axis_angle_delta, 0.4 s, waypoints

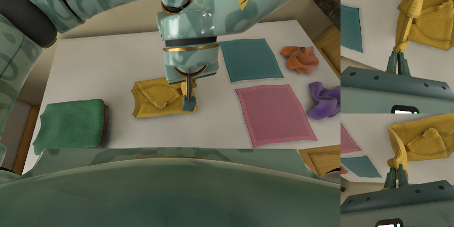R 383 -59 970, 37 -15 -91, -13 97 -21, 7. L 508 -41 973, 18 -19 -97, -13 97 -21, 6. Base. Head 0 69. Camera 146 0 1289, 36 0 -93, 0 -100 0

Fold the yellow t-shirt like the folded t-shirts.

right position: 0.0 0.0 0.0; rotation: 0.88 0.47 -0.05 0.4; gripper: 0.5
left position: 0.0 -0.1 -0.1; rotation: 0.33 0.93 0.16 0.7; gripper: 0.5
base: -0.9 5.4 0.1
head: -0.2 -0.3
